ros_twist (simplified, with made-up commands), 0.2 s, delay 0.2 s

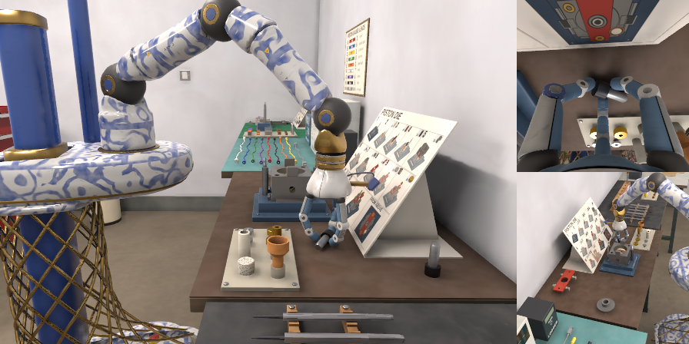R 485 -368 18, 0 0 -100, -73 -68 0, 28, tips 0 -22 146, 19 11 147, -19 11 147. Base. Camera 179 -1050 337, 22 95 -24, 97 -23 -1

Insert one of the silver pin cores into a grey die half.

twist: {linear: {x: 0.000, y: 0.000, z: 0.000}, angular: {x: 0.00, y: 0.00, z: 0.00}}
gripper: {position: 0.009}
thumb: {thumb_x: 0.000, thumb_y: -0.021, thumb_z: 0.001}
index: {index_x: 0.007, index_y: 0.009, index_z: 0.001}
middle: {middle_x: 0.000, middle_y: 0.000, middle_z: 0.001}
cmd_vel: {linear: {x: 0.000, y: 0.000}, angular: {z: 0.00}}
